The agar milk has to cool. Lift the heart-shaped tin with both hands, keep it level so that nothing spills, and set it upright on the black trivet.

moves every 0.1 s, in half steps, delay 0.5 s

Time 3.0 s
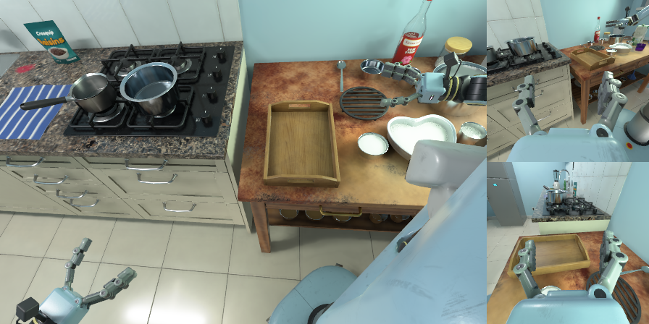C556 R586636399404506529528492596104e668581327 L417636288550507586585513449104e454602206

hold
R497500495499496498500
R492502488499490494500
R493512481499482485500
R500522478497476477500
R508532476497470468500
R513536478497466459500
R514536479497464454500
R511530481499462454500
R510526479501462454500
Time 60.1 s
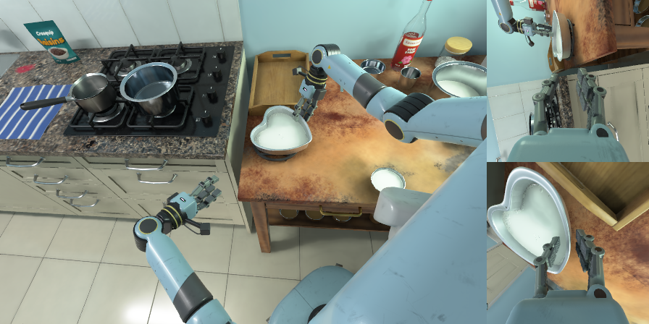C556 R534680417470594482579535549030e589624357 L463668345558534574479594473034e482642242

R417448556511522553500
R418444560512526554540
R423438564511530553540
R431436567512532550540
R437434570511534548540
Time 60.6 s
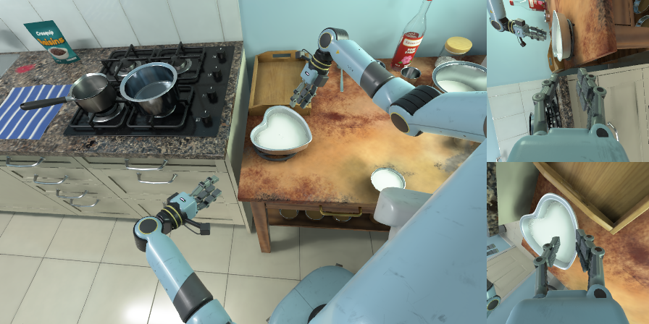C556 R529667424453587486575548546030e592621360 L463668345558534574479594473034e482642242

R444432571510538546540
R453432571511540544540
R461436574510544542527
R470440574507546539500
R478448572505548536500
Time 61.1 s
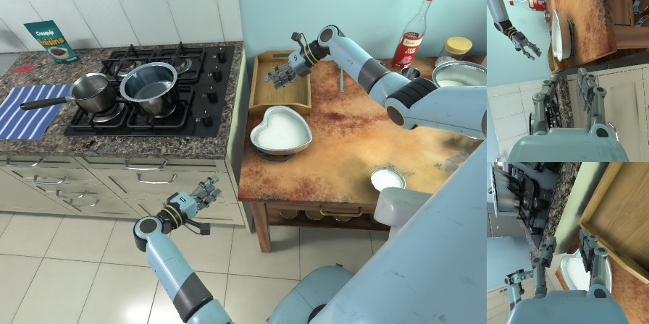C556 R508652440418557508556574537049e589618363 L463668345558534574479594473034e482642242

R487456567502552530500
R495466561499554528500
R500478552496556522500
R503488546493558517500
R504502529490552512500
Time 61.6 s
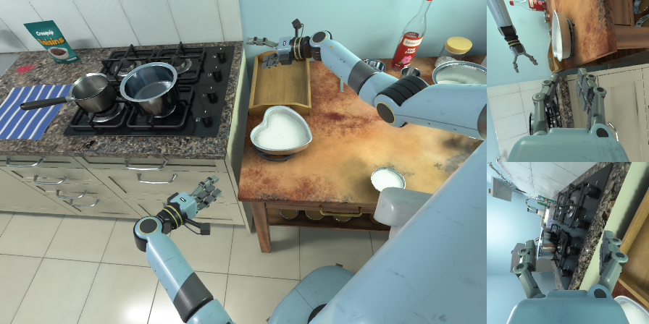C556 R497636458412522542535590528104e582616363 L463668345558534574479594473034e482642242

R502512513488542506500
R504520503486536503500e464494487 Le499500498
R503522492482538500500
R498542479473542496500 L501500497
R492544459467544492500
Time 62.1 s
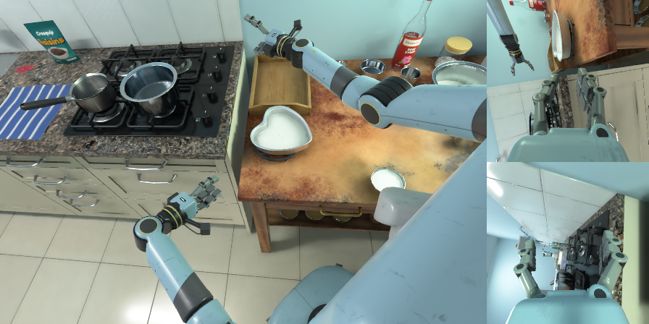C556 R496627474437505578523597512104e571613361 L463668345558534574479594473034e482642242

R489558436462542488500
R486562415458536483500
R483564401452530482500
R479562389450524481500
R479558380449518479500
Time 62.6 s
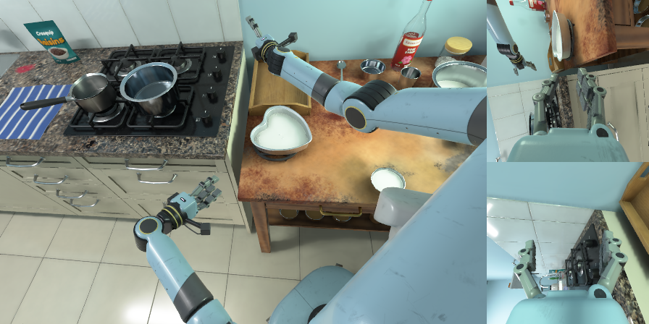C556 R496633474468517593521597490104e561611357 L463668345558534574479594473034e482642242

R481554375449512479500
R483550371448506482500
R485546370449502484500
R489542369447500484500
R492542367446496487500
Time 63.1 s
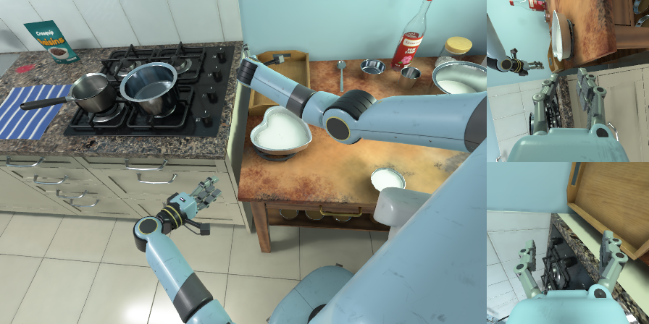C556 R493649453500554584524582448104e548609348 L463668345558534574479594473034e482642242

R497542367445494490500
R502542377449494492500
R505540392454494494500
R511544416461494495500
R510544445474496498500
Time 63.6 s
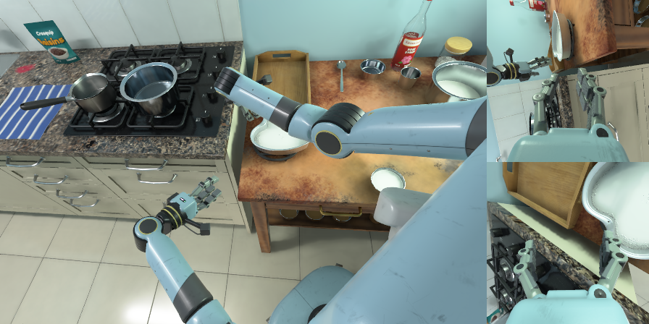C556 R488662420514584552532546417104e541610339 L463668345558534574479594473034e482642242

R508546471485496497500
R501542488495494496500
R497530499500496496500
R498514501501498497500
hold
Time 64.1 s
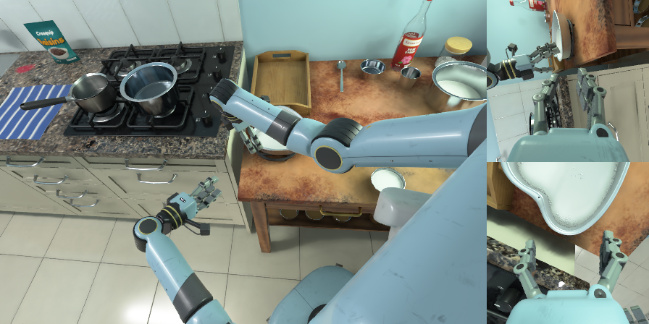C556 R488673391517597515539508408104e541614333 L463668345558534574479594473034e482642242

R500498500
hold
hold
R504508503
R507518505
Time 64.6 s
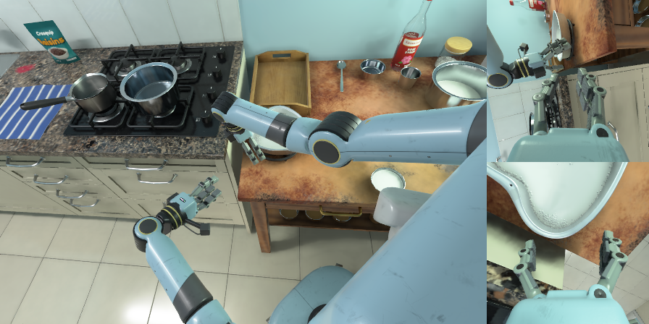C556 R489682388520597510542501409104e540611336 L463668345558534574479594473034e482642242

R509528509499502503500
R511534512498504505500
R511536512
R510532511499502503500
R508522507499502503500
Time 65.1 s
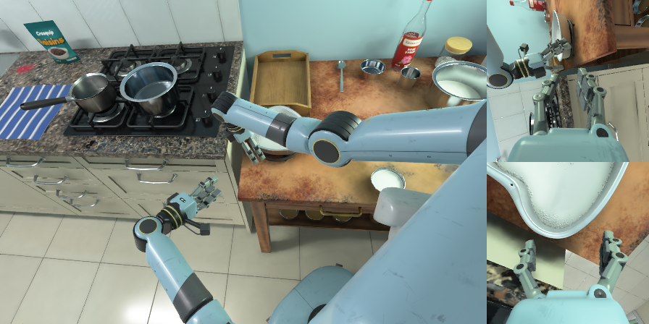C556 R489683388520597510542501409104e540611336 L463668345558534574479594473034e482642242

R506514504
hold
hold
R500498500
hold
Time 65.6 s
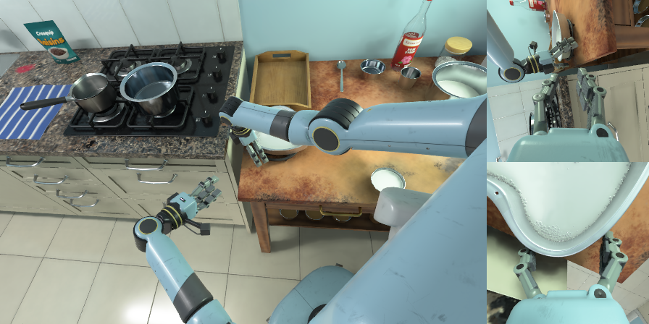C556 R491691391518598509540501408104e540606341 L463668345558534574479594473034e482642242

hold
hold
R503500501
R504502500
R509502500
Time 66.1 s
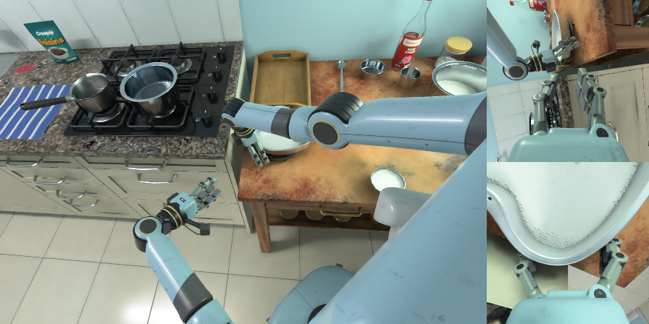C556 R492693392517598509540501408104e540605343 L463668345558534574479594473034e482642242

R513500498
R515500499
R520502499
R528502497
R538502494
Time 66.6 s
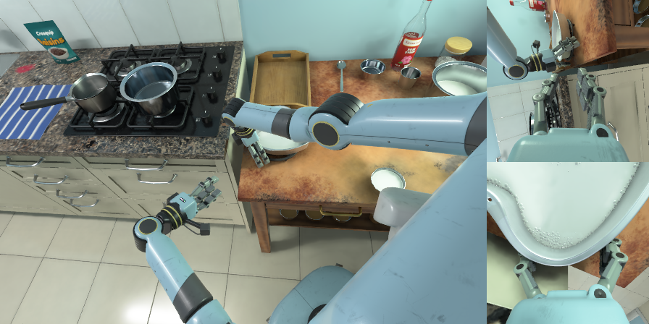C556 R492693392517598509540501408104e541606342 L463668345558534574479594473034e482642242

R547502491
R554502490
R561502491
R564500489
R569500489
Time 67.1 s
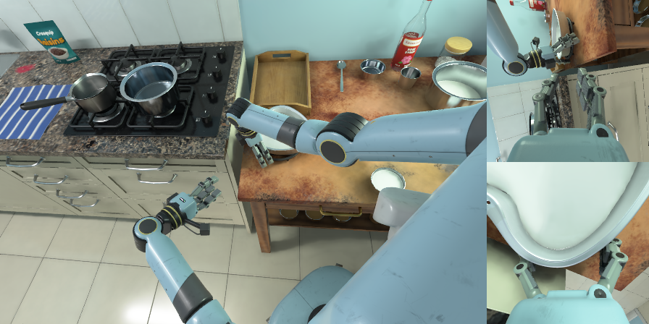C556 R496693391517598509540501408104e546616337 L463668345558534574479594473034e482642242

R570502491
R569502494
R568502497
R569500503
R567500508
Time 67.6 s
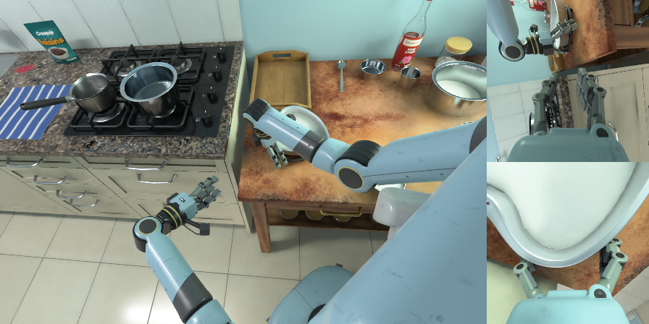C556 R509693389516598509541501409104e557630328 L463668345558534574479594473034e482642242

R567500513
R565502518499502498500
R563502526499500498500
R562502533
R559500540499498498500
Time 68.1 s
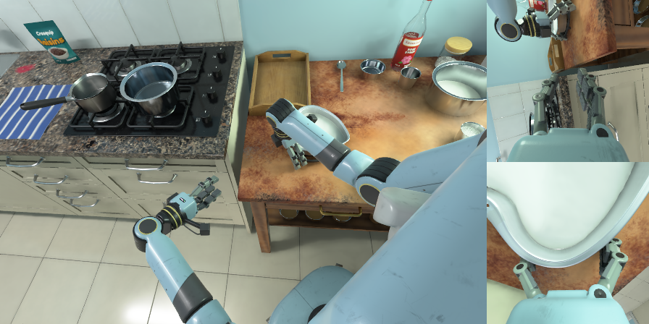C556 R525693388517598509541501409104e569638323 L463668345558534574479594473034e482642242

R557500545
R555500546502496499500
R553500547
R551500546500496500500
R551500548
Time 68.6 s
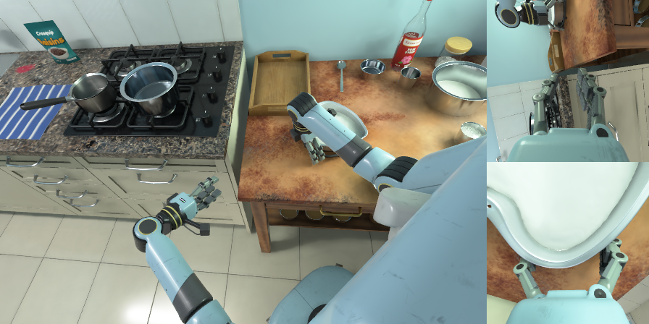C556 R540694392517598508541501409104e581641326 L463668345558534574479594473034e482642242

R552500550
R552498550
R551498548
R550498544
R548498545
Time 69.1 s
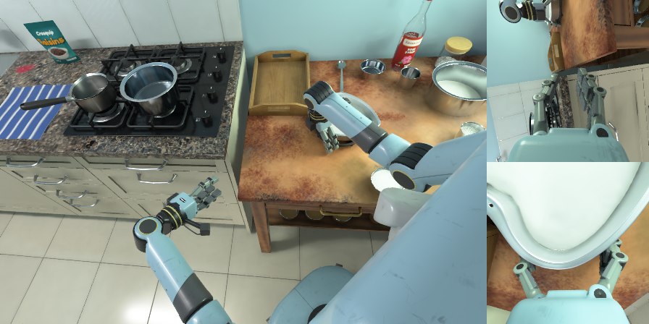C556 R553694403517598509543500410104e591640334 L463668345558534574479594473034e482642242

R544498542
R540498538
R538498534
R532500528
R527500527
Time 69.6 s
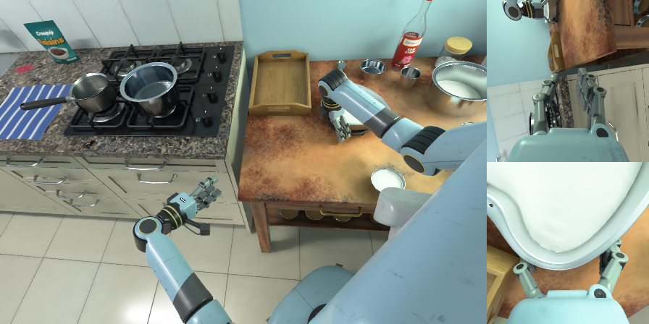C556 R565694414517598508544500410104e599636342 L463668345558534574479594473034e482642242

R522498520
R516500514
R509500509
R505498506
hold
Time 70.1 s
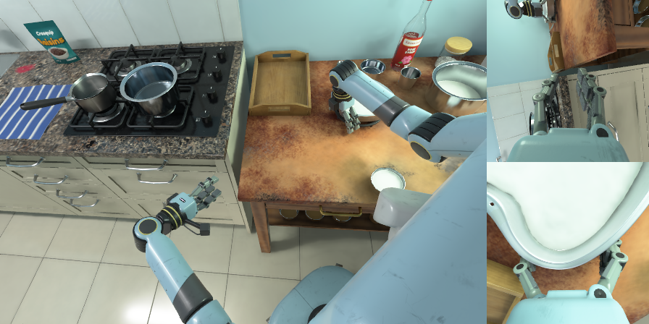C556 R575694423517598508544500410104e603632348 L463668345558534574479594473034e482642242

hold
hold
R501500502
hold
hold
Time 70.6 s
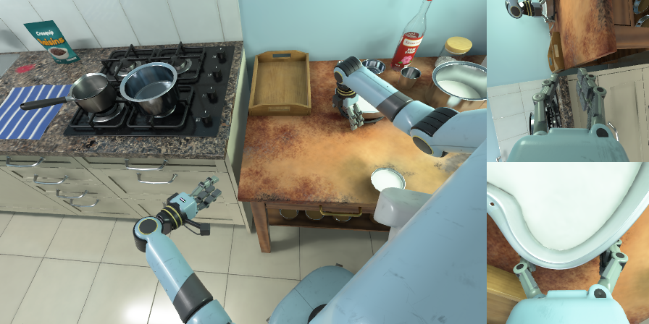C556 R578694426517598508544500410104e604630350 L463668345558534574479594473034e482642242

hold
hold
hold
hold
hold
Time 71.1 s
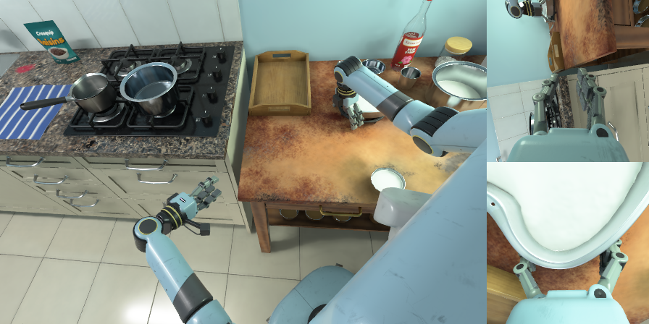C556 R578694426517598509544500410104e604630350 L463668345558534574479594473034e482642242

hold
R494486496
R485470492
R481452489
R484442490
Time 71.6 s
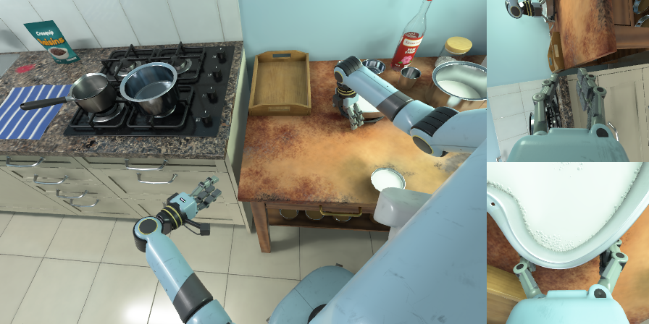C556 R578694426517598509544500410104e604630350 L463668345558534574479594473034e482642242

R487434493503504501500
R487434493505510502500
R488450495510524506500
R489468497515536508460
R495484498518544509460
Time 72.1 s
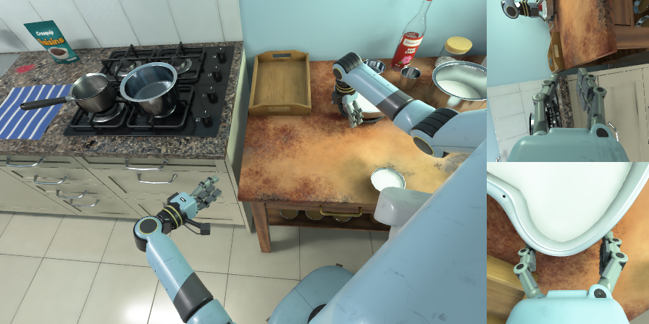C556 R576688425517598509544501410104e605631350 L463668345558534574479594473034e482642242

R496494500519546511460
R498500501520544512460
R496500502522544513460
R498500501522544513468
R496498502522544513500
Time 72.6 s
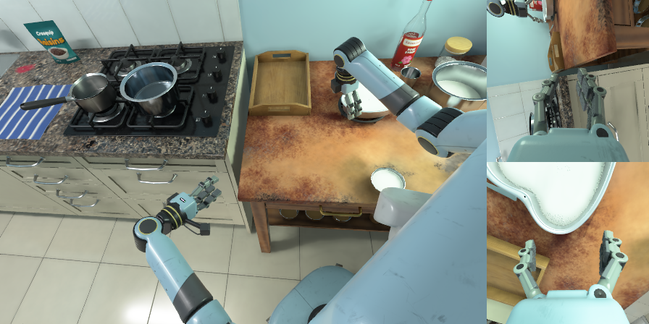C556 R573674424515598514529509405102e608631350 L463668345558534574479594473034e482642242

R498498501522542513500
R498496501523542515500
R500496500523542518500
R500494500523540518500
R500492500523540518500
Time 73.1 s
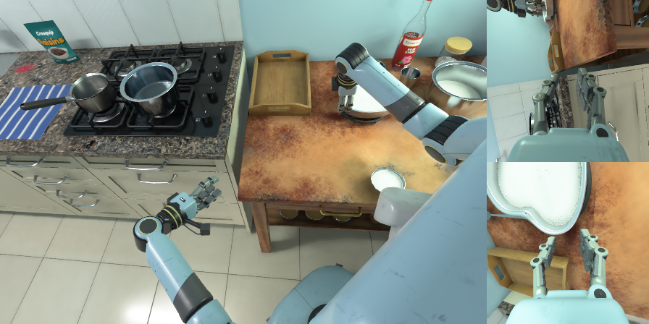C556 R572673424513595527487529405036e611633345 L463668345558534574479594473034e482642242

R500490500523540519500
R499490498523540522500
R500490500523538522500
R503494501520534521500
R505502504517530520500
